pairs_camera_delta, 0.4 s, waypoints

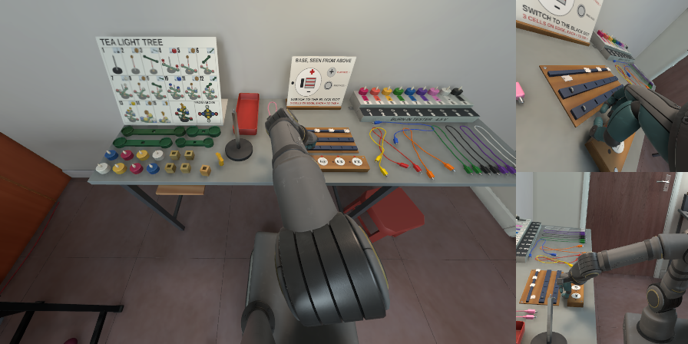R 155 -76 599, 2 43 90, 93 -33 14, 4, tips 15 27 90, 15 51 92, 5 37 62. Base. Camera 478, 0 -56 -83

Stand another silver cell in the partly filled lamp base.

position x=-5 y=-11 z=+10 rotation rx=+1.9 ry=+11.0 rz=+20.4 grip=+1 thumb thumb_x=+0 thumb_y=-1 thumb_z=+0 index index_x=+0 index_y=+0 index_z=+0 middle middle_x=+0 middle_y=+0 middle_z=+0 | base forward=+0 left=+0 turn_left=+0.0
